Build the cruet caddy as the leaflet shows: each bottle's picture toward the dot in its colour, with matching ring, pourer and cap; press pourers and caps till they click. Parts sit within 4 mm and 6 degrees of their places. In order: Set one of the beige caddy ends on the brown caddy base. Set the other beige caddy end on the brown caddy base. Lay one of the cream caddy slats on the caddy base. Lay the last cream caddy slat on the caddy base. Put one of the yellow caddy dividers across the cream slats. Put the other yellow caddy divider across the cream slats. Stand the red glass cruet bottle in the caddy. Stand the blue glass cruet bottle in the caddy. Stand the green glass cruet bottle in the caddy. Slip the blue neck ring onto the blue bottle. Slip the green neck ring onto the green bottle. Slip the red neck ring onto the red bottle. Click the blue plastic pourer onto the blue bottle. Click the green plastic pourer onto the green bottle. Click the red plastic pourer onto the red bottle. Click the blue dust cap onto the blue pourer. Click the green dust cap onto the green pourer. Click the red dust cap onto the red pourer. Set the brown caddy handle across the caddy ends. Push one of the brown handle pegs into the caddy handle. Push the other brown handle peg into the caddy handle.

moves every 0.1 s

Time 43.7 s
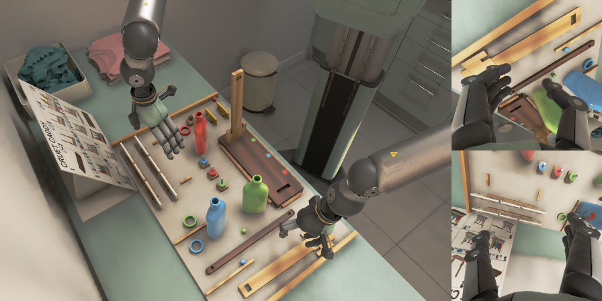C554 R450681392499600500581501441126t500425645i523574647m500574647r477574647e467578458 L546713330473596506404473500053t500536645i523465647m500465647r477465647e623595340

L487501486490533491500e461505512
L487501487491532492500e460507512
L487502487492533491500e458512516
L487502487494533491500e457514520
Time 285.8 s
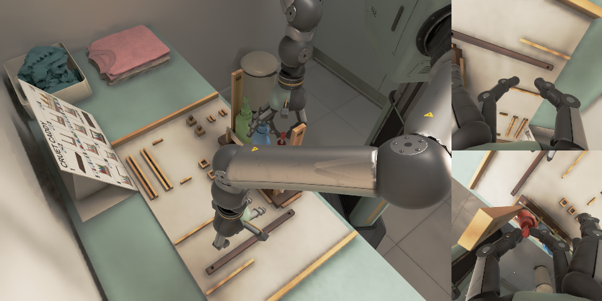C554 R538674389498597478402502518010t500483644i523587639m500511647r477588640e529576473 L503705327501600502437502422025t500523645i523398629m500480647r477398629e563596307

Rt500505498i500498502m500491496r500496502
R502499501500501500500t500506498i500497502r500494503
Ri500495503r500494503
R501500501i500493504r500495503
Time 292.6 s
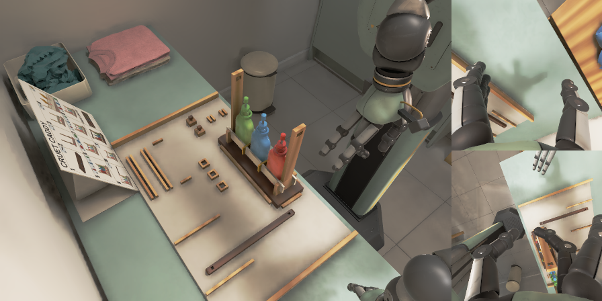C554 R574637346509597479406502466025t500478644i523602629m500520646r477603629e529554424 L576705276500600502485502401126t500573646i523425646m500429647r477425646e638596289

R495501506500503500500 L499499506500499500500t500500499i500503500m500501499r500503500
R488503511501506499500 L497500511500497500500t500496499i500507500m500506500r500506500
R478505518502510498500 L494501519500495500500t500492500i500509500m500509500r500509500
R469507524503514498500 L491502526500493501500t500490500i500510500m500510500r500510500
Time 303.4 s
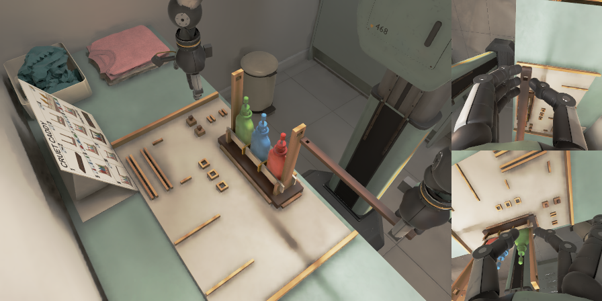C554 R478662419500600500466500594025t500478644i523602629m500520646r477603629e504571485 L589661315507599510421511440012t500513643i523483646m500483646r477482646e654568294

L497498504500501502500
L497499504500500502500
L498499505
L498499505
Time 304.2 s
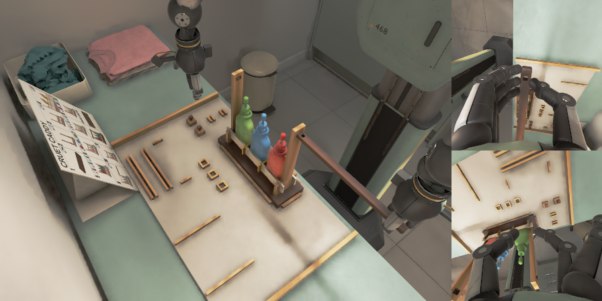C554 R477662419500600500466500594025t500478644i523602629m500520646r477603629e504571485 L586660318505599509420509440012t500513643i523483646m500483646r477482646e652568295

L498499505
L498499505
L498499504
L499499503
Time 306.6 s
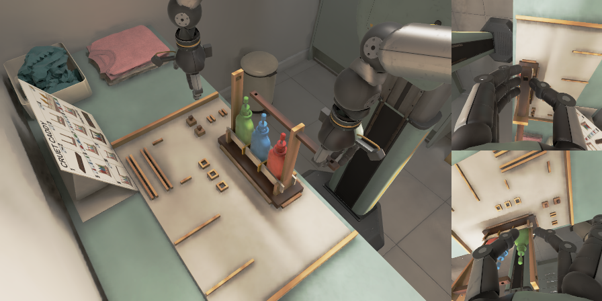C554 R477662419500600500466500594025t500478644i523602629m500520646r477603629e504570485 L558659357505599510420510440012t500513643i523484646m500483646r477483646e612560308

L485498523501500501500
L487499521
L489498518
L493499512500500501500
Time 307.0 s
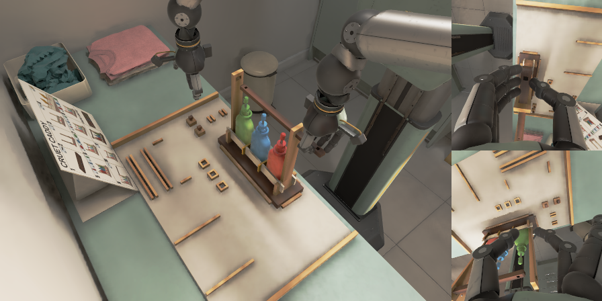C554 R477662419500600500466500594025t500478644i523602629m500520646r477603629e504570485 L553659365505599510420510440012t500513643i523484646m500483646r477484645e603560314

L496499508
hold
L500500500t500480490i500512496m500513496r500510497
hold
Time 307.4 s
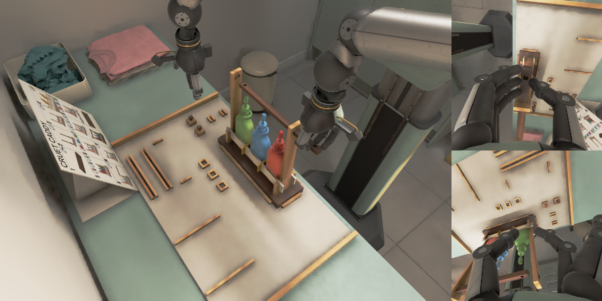C554 R477662419500600500466500594025t500478644i523602629m500520646r477603629e504570485 L551658367504599510420510441011t500513643i523484646m500483646r477486644e602560315

L501500500
hold
L501501502500500499500t500480490i500513495m500513495
L501502503
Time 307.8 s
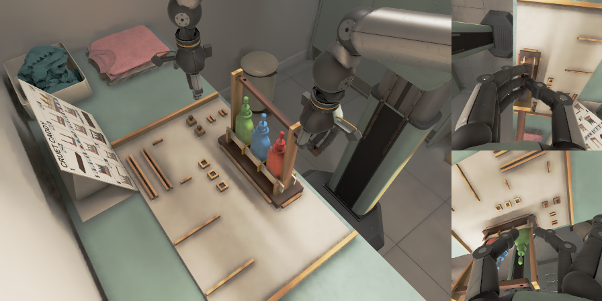C554 R477662419500600500466500594025t500478644i523602629m500520646r477603629e504570485 L551659368505599511420511441001t500506641i523488645m500487645r477493642e601560315

L501502502500500498500t500485492i500509497m500510497r500507499
L500502502500499498500r500503500
L500502503i500510496m500511496
L503499499500500501500m500510496
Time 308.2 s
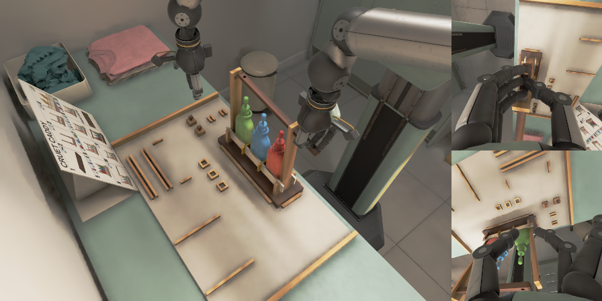C554 R477662419500600500466500594025t500478644i523602629m500520646r477603629e504570485 L551659369507599511421512440001t500506641i523488645m500487645r477496641e600561317

L503500498
L502501500500500500500
hold
hold
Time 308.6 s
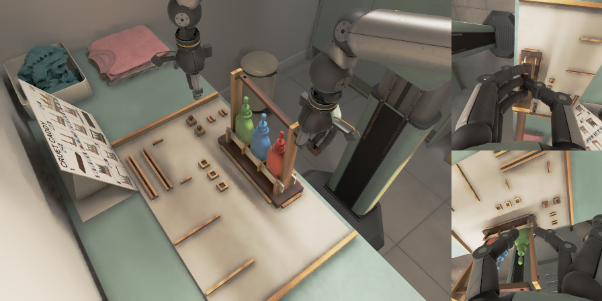C554 R477662419500600500466500594025t500478644i523602629m500520646r477603629e504570485 L551659368507599511421512440001t500506641i523487645m500487645r477497641e600561316

L502500500
L502501500499500499500t500487493i500509497r500498501
L502502499t500488493m500509497
L503502499i500508496
L503502499499500499500
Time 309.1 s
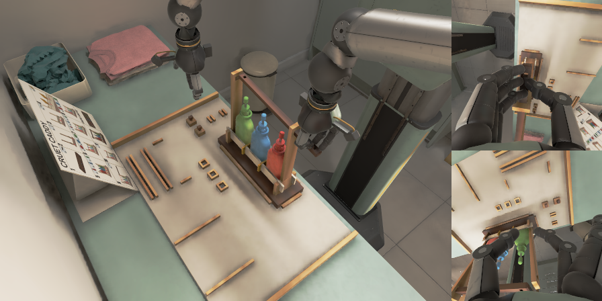C554 R477662419500600500466500594025t500478644i523602629m500520646r477603629e504570485 L551659368507599511421512440002t500506641i523487646m500487645r477497641e600561316

L503502499t500489494r500497502
hold
hold
L502501500i500503500m500509497
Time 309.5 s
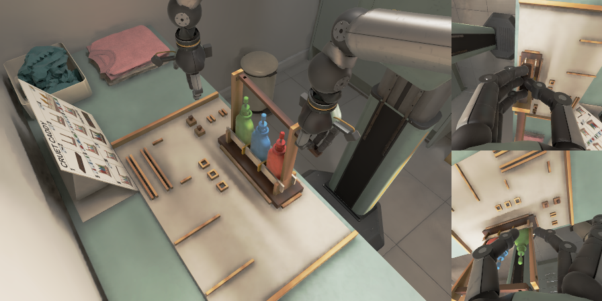C554 R477662419500600500466500594025t500478644i523602629m500520646r477603629e504570485 L551659368508599510421513440001t500505641i523494642m500486646r477497641e600561316

L502500500t500491495i500499501m500508497r500497502
L502498500t500496498i500497502m500506498r500495503
L502497500t500507503i500493503m500501500r500491504
L502496500499500500500t500516506i500490504m500496502r500488505
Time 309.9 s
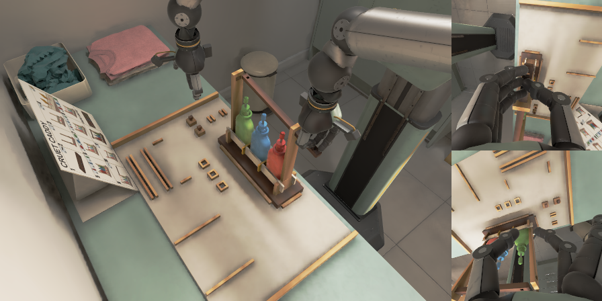C554 R477662419500600500466500594025t500478644i523602629m500520646r477603629e504570485 L551659368508599510421513440000t500502639i523493644m500488645r477495642e600560317

L502495500t500513505i500494502m500498501r500491504
L502495500t500514504i500493501m500495501r500490503
L501494500499501500500t500508502i500498500m500498500r500497501
L501493500496501499500t500510501i500496500m500495500r500496500
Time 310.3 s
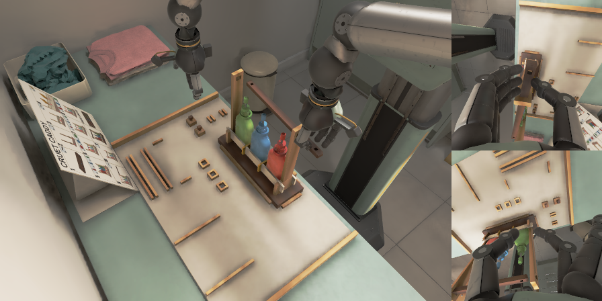C554 R477662419500600500466500594025t500478644i523602629m500520646r477603629e504570485 L551657368508599509421512440016t500518645i523484646m500484646r477483647e600559317

L501492500493501499500t500504500i500499500m500498500r500499499
L500491503491502498500t500504500i500496500m500495500r500496500
L498490507489502498500t500505500i500493500m500493500r500493500e485480534
L493492514492501499500i500493500e485480538
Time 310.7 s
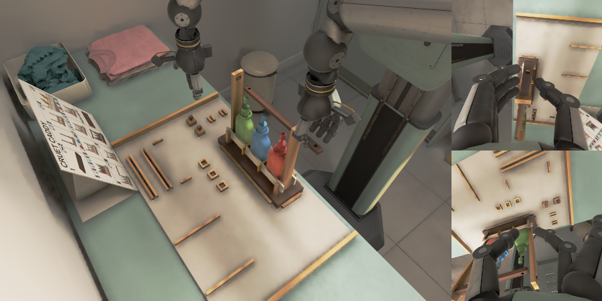C554 R477662419500600500466500594025t500478644i523602629m500520646r477603629e504570485 L551653369511599496419507441026t500523645i523480646m500479646r477479647e595553328

L489496521496500499500e484490533
L486499523e482500527
L484500524
L484500525
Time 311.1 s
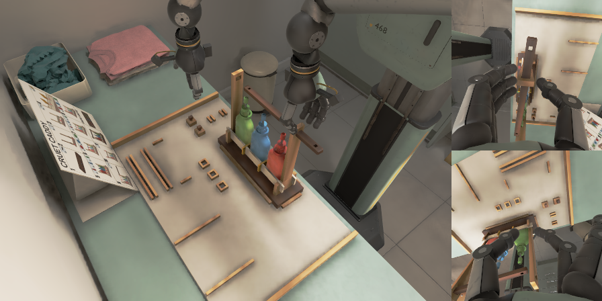C554 R477662419500600500466500594025t500478644i523602629m500520646r477603629e504570485 L544652379512599492419505441033t500526645i523475646m500475646r477475647e588550340

L485500526
L488499521
L492499515
L497499507
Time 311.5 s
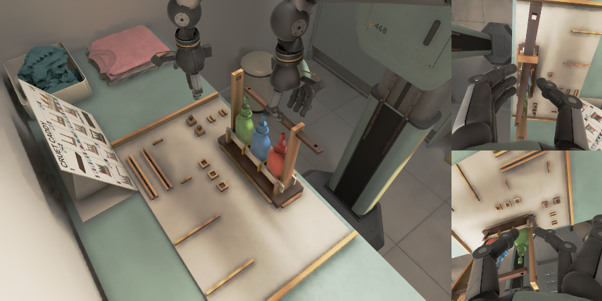C554 R477662419500600500466500594025t500478644i523602629m500520646r477603629e504570485 L538652388512599492419505441033t500526645i523475646m500475646r477475647e583552349

L501500501
hold
hold
L502499500
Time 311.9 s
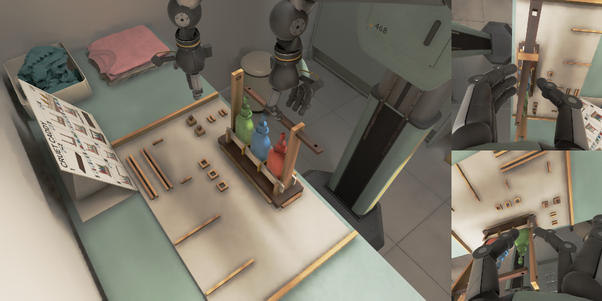C554 R477662419500600500466500594025t500478644i523602629m500520646r477603629e504570485 L538652388512599492419505441033t500526645i523475646m500475646r477475647e583552349

hold
hold
L503499500
L503499499
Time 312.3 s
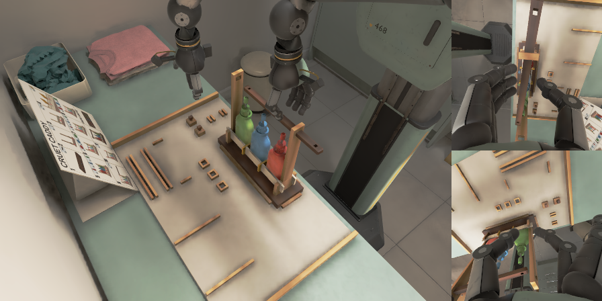C554 R477662419500600500466500594025t500478644i523602629m500520646r477603629e504570485 L538652389512599492419505441033t500526645i523475646m500475646r477475647e583552349

hold
hold
hold
L502502501500502501500t500499500
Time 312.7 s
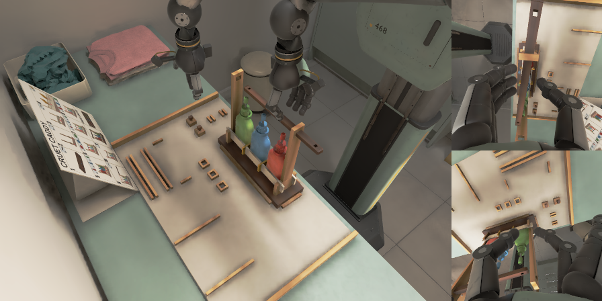C554 R477662419500600500466500594025t500478644i523602629m500520646r477603629e504570485 L538652388512599492419505441033t500526645i523475646m500475646r477475647e583552349

L503506501501503501500t500495499i500502500m500502500r500502500
L503512501501504501500t500498500i500501500m500501500r500501500
L503516501501504501500t500497499i500501500m500501500r500502500
L503516501501503501500t500501500i500501500m500501500r500501500
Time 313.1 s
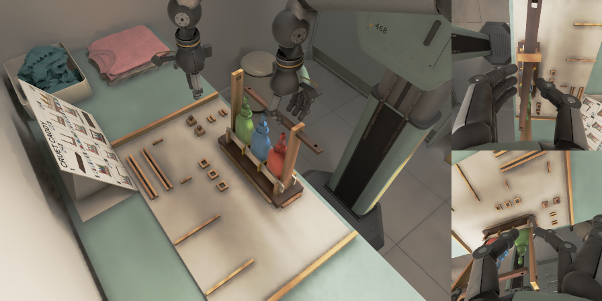C554 R477662419500600500466500594025t500478644i523602629m500520646r477603629e504570485 L539658389510599493416505446030t500524645i523476646m500476646r477477647e582555348

L502514501501502501500t500498500r500502500
L502509500t500495500i500505500m500505500r500505500
L502505500t500492500i500508500m500508500r500508500
L502502500t500496500i500510500m500510500r500505500
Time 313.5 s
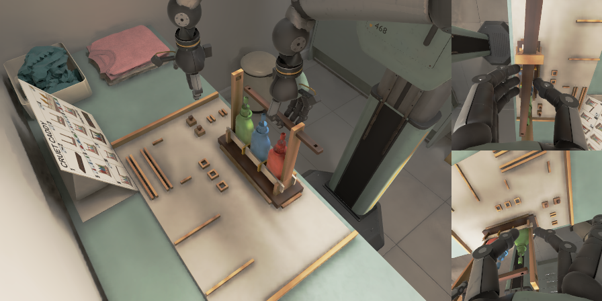C554 R477662419500600500466500594025t500478644i523602629m500520646r477603629e504570485 L539662389510599493415505447019t500519645i523482646m500482647r477482647e580557347

Lt500496500i500505500m500505500r500505500
Li500501500m500501500r500502500
Lt500492497i500502499m500502499r500504499
Lt500484493i500507497m500507497r500508497
Lt500478489i500511495m500511495r500511495
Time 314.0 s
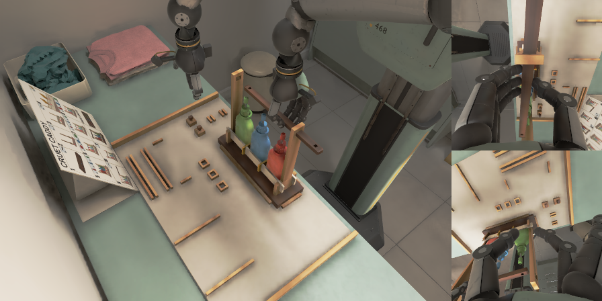C554 R477662419500600500466500594025t500478644i523602629m500520646r477603629e504570485 L539662389510599493415505447014t500516644i523485646m500485646r477485646e580557347

Lt500480490
L501498500501499501500t500480491i500511496m500512496r500511496
L501498499503498502500m500511496
L501497499504498502500
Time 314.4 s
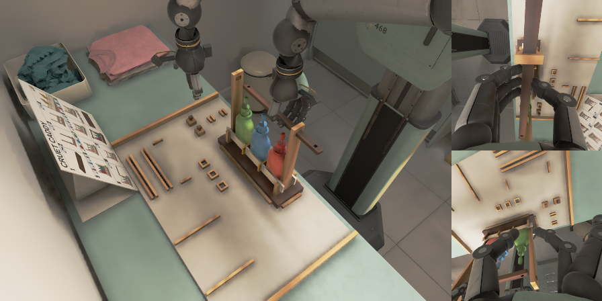C554 R477662419500600500466500594025t500478644i523602629m500520646r477603629e504570485 L538662389508600496416505446012t500515644i523485646m500485646r477485646e581558345

L502497498504498502500
L501497499504498503500
L501497499504498503500
L501498499504498502500
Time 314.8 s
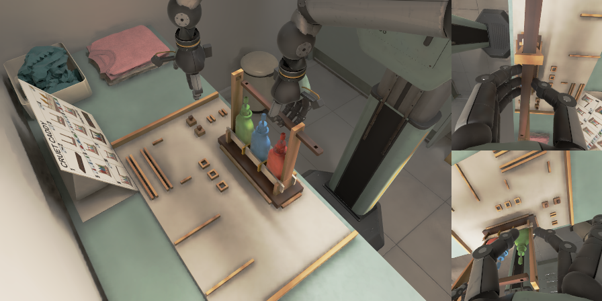C554 R477662419500600500466500594025t500478644i523602629m500520646r477603629e504570485 L538661389505600501417505444012t500515644i523485646m500485646r477485646e583558339

L501498499503498501500
L502499499502499501500e502499497
L502499500
hold
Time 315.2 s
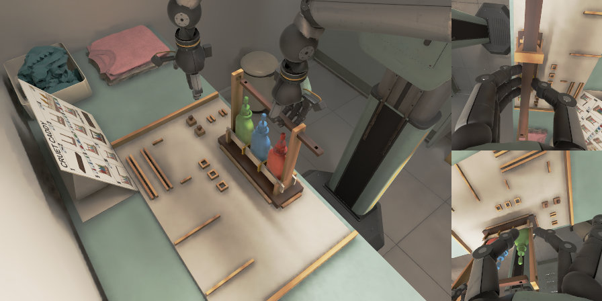C554 R477662419500600500466500594025t500478644i523602629m500520646r477603629e504570485 L538661389503600505418506443012t500515644i523485646m500485646r477485646e585558337

hold
hold
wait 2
L502499498
hold
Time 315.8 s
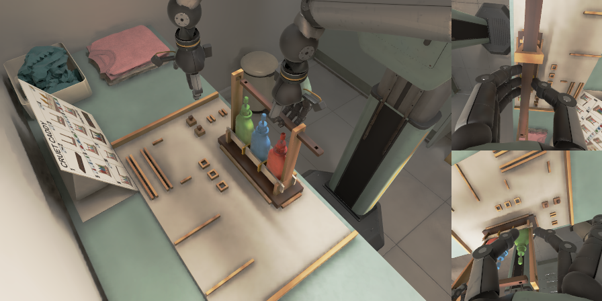C554 R477662419500600500466500594025t500478644i523602629m500520646r477603629e504570485 L538661388503600505418506443012t500515644i523485646m500485646r477485646e585558337

hold
hold
L501500501
L500500502
L499500503500499500500
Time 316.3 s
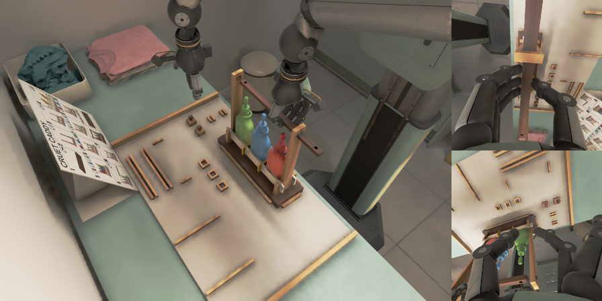C554 R477662419500600500466500594025t500478644i523602629m500520646r477603629e504570485 L538661389503600505418506443012t500515644i523485646m500485646r477485646e584558337

L499499503501499499500
L499499503
L499499504
L499499504
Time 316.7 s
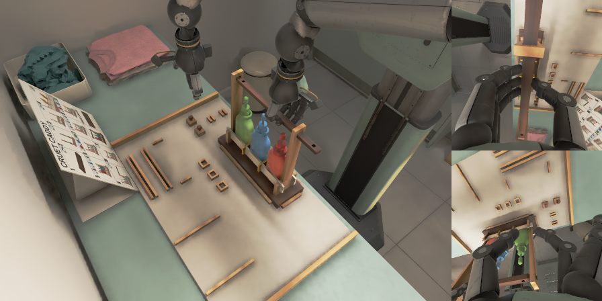C554 R477662419500600500466500594025t500478644i523602629m500520646r477603629e504570485 L536661390505600506419507442012t500515644i523485646m500485646r477485646e583559338

L499499504
L498499504
L498499504
L499499503
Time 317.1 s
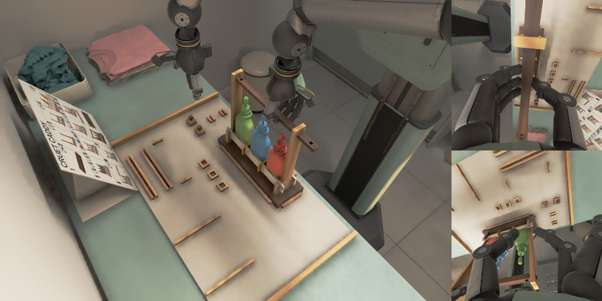C554 R477662419500600500466500594025t500478644i523602629m500520646r477603629e504570485 L535661392505600506419507442012t500515644i523485646m500485646r477485646e582559340

L499499503
L499499504
L499499504
L499499503
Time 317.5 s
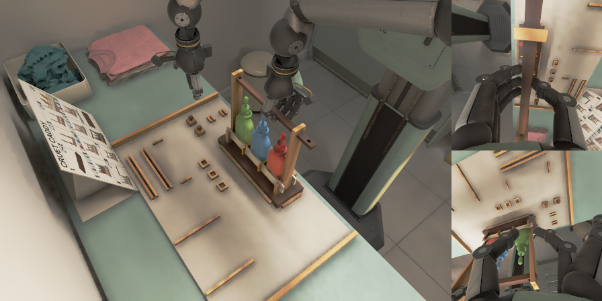C554 R477662419500600500466500594025t500478644i523602629m500520646r477603629e504570485 L534661394505600506419507442012t500515644i523485646m500485646r477485646e581560342

hold
hold
hold
L501499501
L499499504
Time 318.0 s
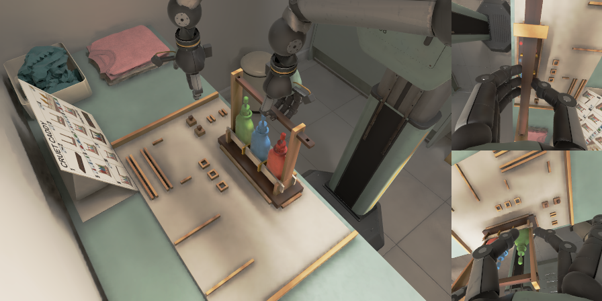C554 R477662419500600500466500594025t500478644i523602629m500520646r477603629e504570485 L533661395504600506419507442012t500515644i523485646m500485646r477485646e581560342

L497499508
L496498510
L496498508
L497499506
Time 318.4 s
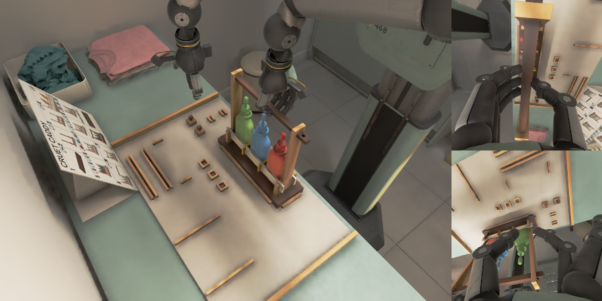C554 R477662419500600500466500594025t500478644i523602629m500520646r477603629e504570485 L531660398505600506419507442012t500515644i523485646m500485646r477485646e579560346

hold
hold
hold
L501499500
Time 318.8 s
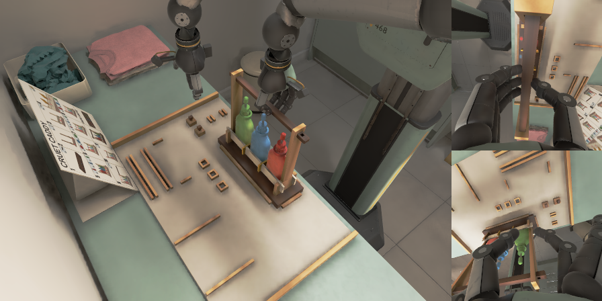C554 R477662419500600500466500594025t500478644i523602629m500520646r477603629e504570485 L530660399504600506419507442012t500515644i523485646m500485646r477485646e579560347

L500498501
L501499501500500499500
L501499500
hold
